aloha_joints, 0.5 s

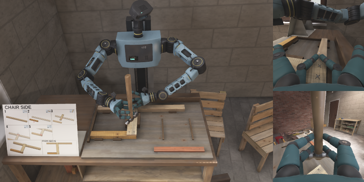R joints 56 35 -56 81 129 -18 23, 672 -39 202, 60 80 0, 80 -60 0, 16, tips 19 -16 130, 19 16 131, -19 17 130, -19 -17 130. L joints 83 40 -114 104 -137 -23 -60, 456 -66 95, 16 -98 -11, -99 -16 0, 112, tips 19 91 116, 19 -91 117, -19 -6 131, -19 10 131. Torso joints 610. Base. Camera 1608 74 1083, -79 -6 -61, -3 100 -6
[1.445, 0.700, -1.982, 1.822, -2.393, -0.395, -1.048, 1.00, 0.019, 0.091, 0.116, 0.019, -0.091, 0.117, -0.019, -0.006, 0.131, -0.019, 0.010, 0.131, 0.983, 0.612, -0.982, 1.421, 2.244, -0.317, 0.406, 0.14, 0.019, -0.016, 0.130, 0.019, 0.016, 0.131, -0.019, 0.017, 0.130, -0.019, -0.017, 0.130, 0.610, 0.000, 0.000, 0.000]

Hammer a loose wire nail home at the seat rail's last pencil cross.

[1.485, 0.722, -1.980, 1.847, -2.388, -0.385, -1.024, 1.00, 0.019, 0.091, 0.116, 0.019, -0.090, 0.116, -0.019, -0.004, 0.131, -0.019, 0.008, 0.130, 0.984, 0.614, -0.983, 1.423, 2.244, -0.315, 0.409, 0.01, 0.019, 0.009, 0.117, 0.018, -0.021, 0.108, -0.020, -0.019, 0.108, -0.020, 0.020, 0.106, 0.610, 0.000, 0.000, 0.000]
